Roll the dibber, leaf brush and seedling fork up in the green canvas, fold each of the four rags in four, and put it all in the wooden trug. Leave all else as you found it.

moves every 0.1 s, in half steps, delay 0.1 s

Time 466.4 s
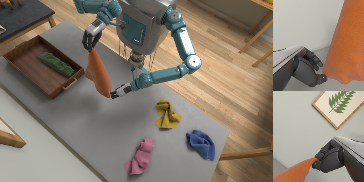C561 R460636377471587460448450430000t514538625i521548625m504545625e438635461 L491705358450581530563511577029t515476624i522431626m504432625e598659385

L501502504i500499500
R502498499 L502504503
R502498499 L506506505504494505500t500502500i500498499m500498500
R503496498 L511506504510488510500
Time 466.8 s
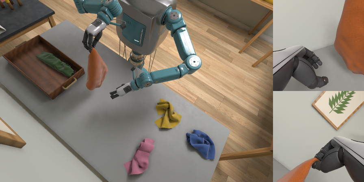C561 R460636377471587460448450430000t514538625i521548625m504545625e438635461 L491706358450581530563511577036t515479624i521428626m504427625e599660385

L518506507515486514500
R502496499 L525508506515484514500i500499500
L530508507515484514500
R502498499 L533508508515484514500
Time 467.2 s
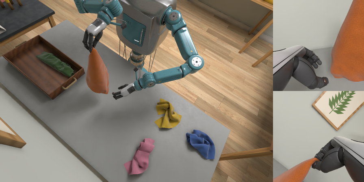C561 R461635376471587460448450430000t514538625i521548625m504545625e439634461 L495707360439573531553508584040t515480624i521425625m504426625e604661388

R502498499 L534508509514486512500
R502498499 L537510510513486510500
R502498499 L539510508513486510500
R502498499 L536508508512488509500
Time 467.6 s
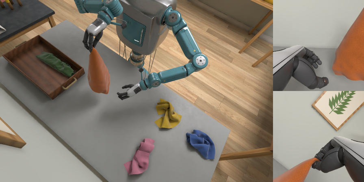C561 R461635376471587460448450430000t514538625i521548625m504545625e439634460 L502708362430564531543504590040t515480624i521425625m504426625e611662392

R502498499 L532508506510490510500
R502498499 L528508507509490508500
L518506504
L507500502
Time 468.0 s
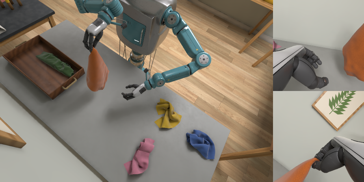C561 R461635376471587460448450430000t514538625i521548625m504545625e439634460 L508710363424558529536500593040t515480624i521425625m504426625e618663397

hold
hold
hold
hold
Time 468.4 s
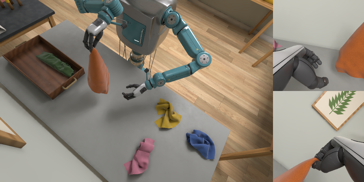C561 R461634376471587460448450430000t514538625i521548625m504545625e440634460 L508709363424558529536500593040t515480624i521425625m504426625e619663397

hold
hold
hold
hold
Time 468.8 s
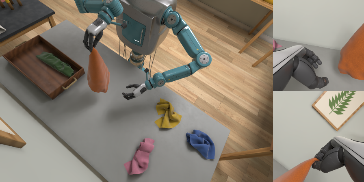C561 R461635376471587460448450430000t514538625i521548625m504545625e440634460 L508710363424558529536500593040t515480624i521425625m504426625e618663397

hold
hold
hold
hold
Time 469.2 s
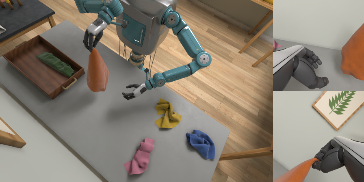C561 R461635376471587460448450430000t514538625i521548625m504545625e440634460 L508709363424558529536500593040t515480624i521425625m504426625e618663397

hold
hold
hold
hold
